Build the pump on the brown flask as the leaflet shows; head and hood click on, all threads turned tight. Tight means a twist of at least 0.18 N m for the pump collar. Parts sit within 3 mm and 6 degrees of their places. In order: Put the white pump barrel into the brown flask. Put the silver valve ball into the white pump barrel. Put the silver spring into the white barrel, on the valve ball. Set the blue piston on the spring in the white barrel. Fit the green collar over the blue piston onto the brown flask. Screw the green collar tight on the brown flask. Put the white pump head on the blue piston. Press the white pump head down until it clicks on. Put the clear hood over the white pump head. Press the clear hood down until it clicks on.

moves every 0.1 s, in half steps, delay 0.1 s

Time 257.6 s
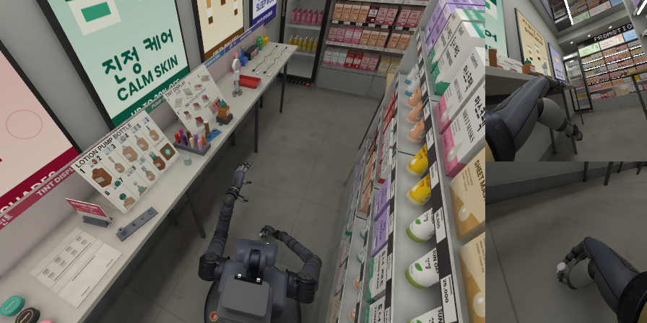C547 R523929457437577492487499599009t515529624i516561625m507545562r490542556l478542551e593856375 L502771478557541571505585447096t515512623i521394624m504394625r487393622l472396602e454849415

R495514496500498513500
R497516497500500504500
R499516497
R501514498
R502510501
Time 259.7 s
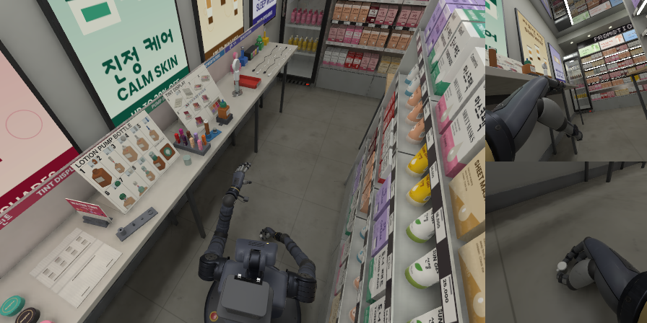C547 R523934456431572491486498599013t517527624i516564626m507545562r490542556l478542551e585863371 L502771478557541571505585447096t515512623i521394624m504394625r487393622l472396602e454849415

Rt498488500r500499506l501498505
Rt498489500m500500506r500499505l501499504
Rt498492500m499500506l501499506
R500498500r500500502
R500486500r500500502l501499503
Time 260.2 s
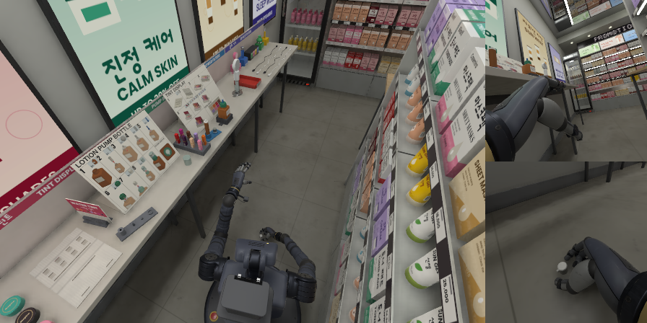C547 R523934456431572491486498599030t516515624i515575626m506544572r490540562l479539557e585863371 L502771478557541571505585447096t515512623i521394624m504394625r487393622l472396602e454849415

R500478500501498496500t498498500m500500502r500500502l500500502
R497480501504494489500t500505500r500500502l500500501
R496486500508490479500t501507500r500500502
R496486500509488471500
R496484500510486467500
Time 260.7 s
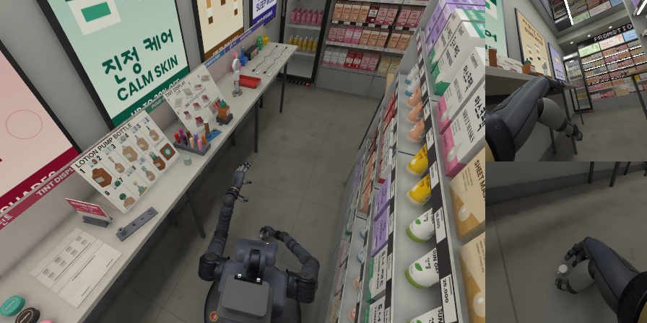C547 R523930456440579491480496598028t515517624i515575626m506544574r490540565l478539559e590859373 L502771478557541571505585447096t515512623i521394624m504394625r487393622l472396602e454849415

R496486500511484466500t500502500
R494488498511484466500
R494488500511486466500
R496488500511486466500
R494490500511486466500
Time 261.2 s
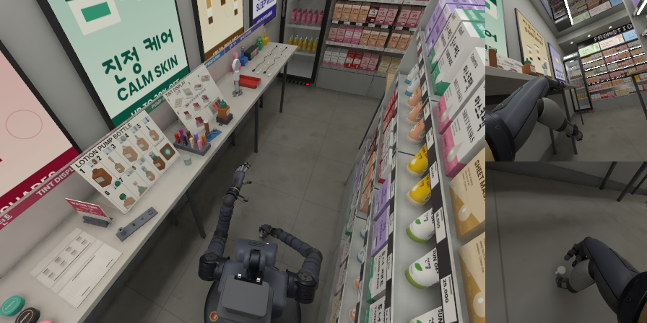C547 R523928456469595493466496594025t515519624i515575626m506544574r490540566l479539559e594850382 L502771478557541571505585447096t515512623i521394624m504394625r487393622l472396602e454849415

R494490500511486466500
R493490497510488467500
R495490496508490473500
R495494496505492481500
R496498499504494489500
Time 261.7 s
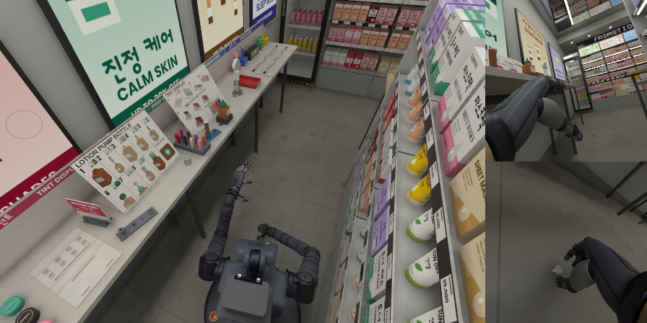C547 R522925455497600499455499589025t515519624i515575626m506544574r490540566l479539559e592849384 L502771478557541571505585447096t515512623i521394624m504394625r487393622l472396602e454849415

Re498494506
hold
hold
hold
Rt500498501i500503501m500500503
Rt500490502i501512502m499502518
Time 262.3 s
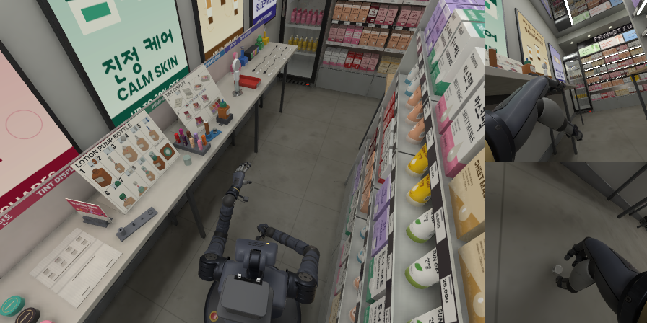C547 R522925455500600500453500588025t515519624i515575626m506544574r490540566l479539559e591848385 L502771478557541571505585447096t515512623i521394624m504394625r487393622l472396602e454849415

Rt500479501i502522500m498522540
Rt500474498i506523498m498544544
Rt500479497i505518497m500553531
Ri506509498m502540510
Rm502523501
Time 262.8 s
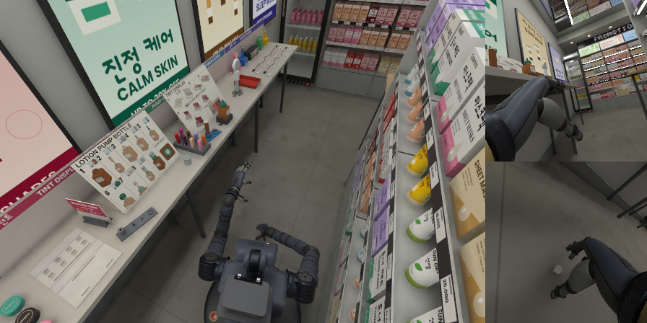C547 R522925455500600500453500588093t515490624i521604625m504591626r490540566l479539559e591848385 L502771478557541571505585447096t515512623i521394624m504394625r487393622l472396602e454849415

hold
Rt500502501i501497501m500497500
R501500498t500510501i500489501m500488500
R501502498t500511501i500489501m500488500
R500506500t500513501i500489500m500488500
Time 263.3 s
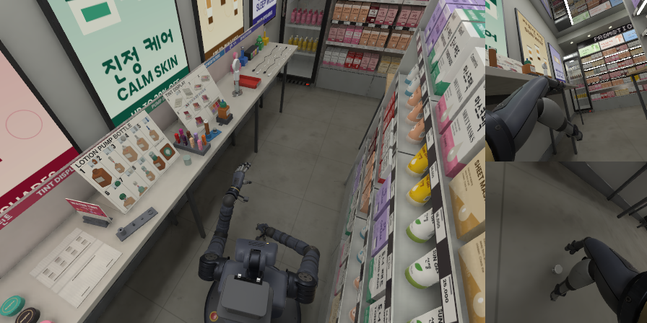C547 R522925455500600500453500588089t515493624i523597626m506597625r490540566l479539559e591848385 L502771478557541571505585447096t515512623i521394624m504394625r487393622l472396602e454849415

R500506500i500490500m500488500
R498506499i500490500m500488500
R500508500t500503498i500490500m500488500
R500508500t500508499i500490499m500488500
R501508498t500510500i500489500m500495500
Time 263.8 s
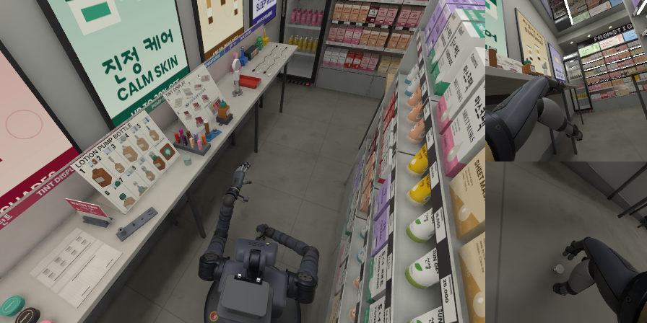C547 R522927455500600500453500588059t515505625i523581626m506578626r490540566l479539559e590849385 L502771478557541571505585447096t515512623i521394624m504394625r487393622l472396602e454849415

R498508499t500511500i500495500m500495500
R498508499t500511500i500495500
R500508500t501503499m500496499
R500510500t501500500m500499500
R500514500t500502500i500498500m500499500
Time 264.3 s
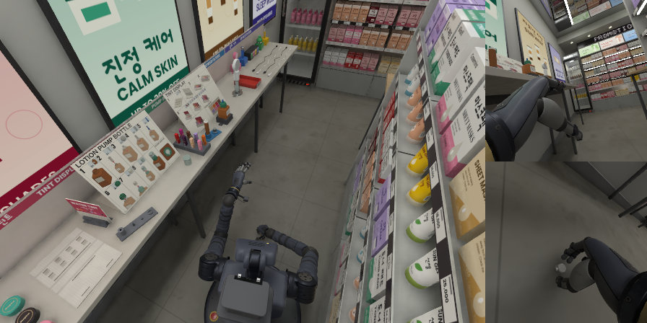C547 R522929455500600500453500588038t515519624i523571625m506571625r490540566l479539559e589850384 L502771478557541571505585447096t515512623i521394624m504394625r487393622l472396602e454849415

R500516500t501514498i500494499m500494499r500501498l500500499
R500516500t500504500i500501500m501500500r500501500l501500500
R500514500i500502500r500500501
Rt499496501l500500501
Rm500502500
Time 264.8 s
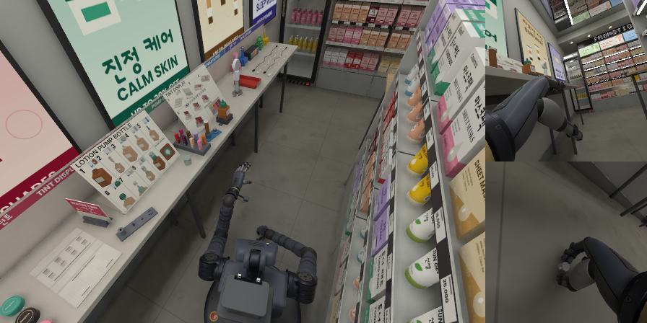C547 R522933455500600500453500588032t515523624i523571625m507570625r490540566l479539559e587851384 L502771478557541571505585447096t515512623i521394624m504394625r487393622l472396602e454849415

R500500500
hold
hold
R500500500
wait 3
R499500502t500505500i500496500m500496500
Rm500495500
Rt500505500i500495500
R500500500498502499500t500504500i500495500m500495500
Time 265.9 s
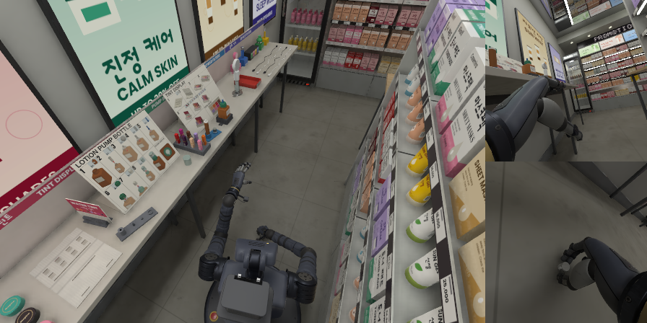C547 R522934455500600500453500588026t515527624i523568625m507568625r490540566l478539560e587851384 L502771478557541571505585447096t515512623i521394624m504394625r487393622l472396602e454849415

Rt500504500i500495500m500495500
R500500500500502500500t500504500i500495500m500495500
Rt500504500i500495500m500495500
R500500500500502500500t500499500i500497500m499500500
Rt500505498i500499499m500499499r500500499l501500499
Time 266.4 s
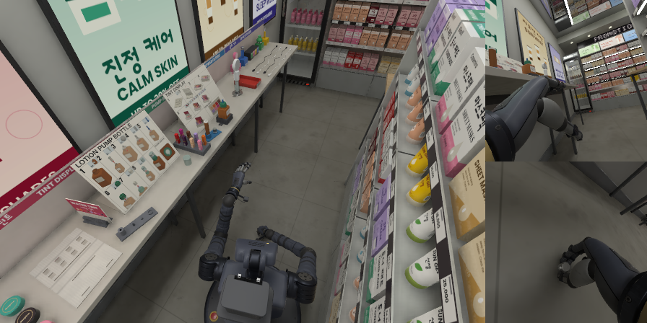C547 R522934455500600500455500589017t515530625i524561626m507562626r490540566l478539560e586851384 L502771478557541571505585447096t515512623i521394624m504394625r487393622l472396602e454849415

Rt501510497i499498498m500497498r500500497l501500497
Rt501513496i499496498m500495498
Rt501511497r500500497l501500497
Ri499494499r500500497l501500497
Rr500500497
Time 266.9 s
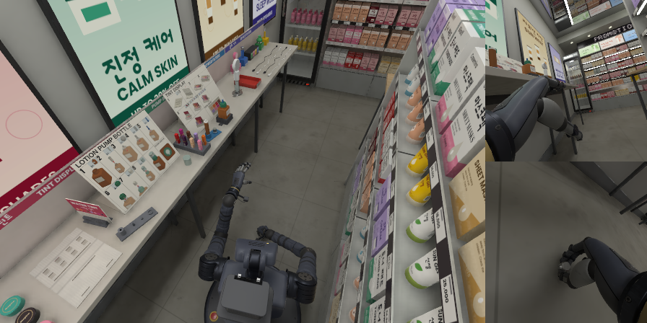C547 R522934455500600500455500589015t515532624i524562625m506562625r490540563l479539556e586852384 L502771478557541571505585447096t515512623i521394624m504394625r487393622l472396602e454849415

Rr500500497l500500498
R500498500r500501497l500500498
R500490500
R501480503r500501498l500501498
R512468515500504500500
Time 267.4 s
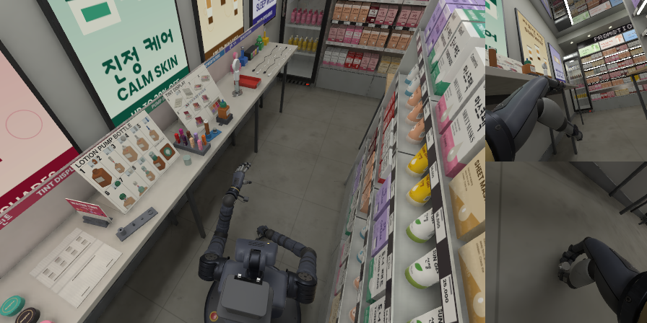C547 R522932455500600500455500589015t515532624i524562626m506562625r490541559l479539553e587851384 L502771478557541571505585447096t515512623i521394624m504394625r487393622l472396602e454849415

R520460531500506500500
R532448550500510500500i499494498r500501499l500501499
R542436565500512500500e515456529
R547428569500512500500
R545424568500512500500r499501499l500501499
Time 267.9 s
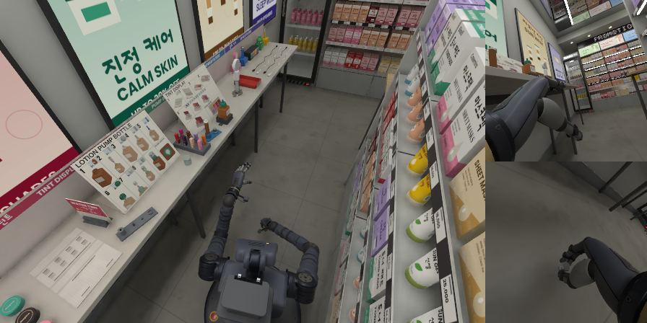C547 R530919467500600500462500593015t515532624i524562625m506562625r490542557l478541551e590845388 L502771478557541571505585447096t515512623i521394624m504394625r487393622l472396602e454849415

R543418561500514500500
R541412551500514500500
R537406539500514500500
R531400531500514500500e522450515
R526396521500514500500e526446512
